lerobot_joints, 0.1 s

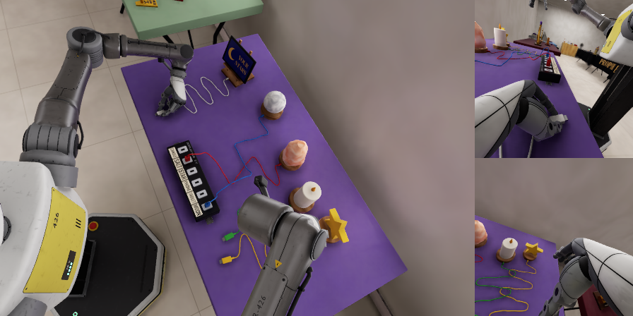R joints 105 37 -67 76 -106 87 -119, 674 25 334, 0 0 -100, 100 0 0, 104, tips 9 -10 133, 25 112 135, 7 113 135, -11 113 131. L joints -16 83 3 85 139 -99 -49, 277 563 15, -60 -44 -66, -59 81 0, 3, tips 17 -39 134, 18 -67 136, 7 -48 68, -11 -46 61. Torso joints 589. Camera 459 -104 1030, 11 42 -90, 99 0 12
{"right_j1.pos": 105.5, "right_j2.pos": 37.3, "right_j3.pos": -67.2, "right_j4.pos": 75.9, "right_j5.pos": -105.7, "right_j6.pos": 87.5, "right_j7.pos": -119.2, "right_grip.pos": 100, "right_thumb_x.pos": 8.8, "right_thumb_y.pos": -9.9, "right_thumb_z.pos": 133.1, "right_index_x.pos": 24.9, "right_index_y.pos": 112.2, "right_index_z.pos": 134.9, "right_middle_x.pos": 6.5, "right_middle_y.pos": 112.7, "right_middle_z.pos": 135.3, "right_ring_x.pos": -11.4, "right_ring_y.pos": 113.1, "right_ring_z.pos": 131.4, "left_j1.pos": -15.9, "left_j2.pos": 82.6, "left_j3.pos": 3.0, "left_j4.pos": 84.8, "left_j5.pos": 138.6, "left_j6.pos": -98.8, "left_j7.pos": -49.5, "left_grip.pos": 3, "left_thumb_x.pos": 16.6, "left_thumb_y.pos": -38.5, "left_thumb_z.pos": 133.9, "left_index_x.pos": 17.6, "left_index_y.pos": -66.6, "left_index_z.pos": 135.6, "left_middle_x.pos": 6.9, "left_middle_y.pos": -48.4, "left_middle_z.pos": 68.3, "left_ring_x.pos": -11.1, "left_ring_y.pos": -45.7, "left_ring_z.pos": 61.0, "t1.pos": 589.5}

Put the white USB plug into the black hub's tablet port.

{"right_j1.pos": 105.5, "right_j2.pos": 37.3, "right_j3.pos": -67.2, "right_j4.pos": 75.9, "right_j5.pos": -105.7, "right_j6.pos": 87.5, "right_j7.pos": -119.2, "right_grip.pos": 100, "right_thumb_x.pos": 8.8, "right_thumb_y.pos": -9.9, "right_thumb_z.pos": 133.1, "right_index_x.pos": 24.9, "right_index_y.pos": 112.2, "right_index_z.pos": 134.9, "right_middle_x.pos": 6.5, "right_middle_y.pos": 112.7, "right_middle_z.pos": 135.4, "right_ring_x.pos": -11.4, "right_ring_y.pos": 113.0, "right_ring_z.pos": 131.4, "left_j1.pos": -16.5, "left_j2.pos": 83.6, "left_j3.pos": 4.0, "left_j4.pos": 85.2, "left_j5.pos": 139.7, "left_j6.pos": -99.0, "left_j7.pos": -48.8, "left_grip.pos": 0, "left_thumb_x.pos": 19.5, "left_thumb_y.pos": -68.1, "left_thumb_z.pos": 120.4, "left_index_x.pos": 22.1, "left_index_y.pos": -35.4, "left_index_z.pos": 121.2, "left_middle_x.pos": 6.9, "left_middle_y.pos": -48.4, "left_middle_z.pos": 69.0, "left_ring_x.pos": -11.1, "left_ring_y.pos": -46.7, "left_ring_z.pos": 60.5, "t1.pos": 589.5}
